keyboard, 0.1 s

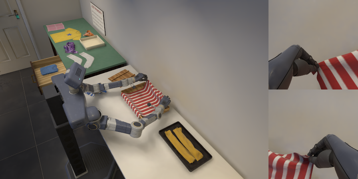R 284 1217 1265, 24 51 83, 52 -79 33, 0, tips 14 41 125, 23 49 125, 4 48 126, -13 47 122, -28 49 110. L 128 1218 1534, 70 62 36, -55 79 -28, 0, tips 14 -44 125, 23 -47 124, 3 -55 127, -13 -47 122, -27 -48 109. Base. Camera 2159, 0 66 75, 100 0 0

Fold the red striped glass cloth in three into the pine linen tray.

R> d3 L> d2 f1 w1
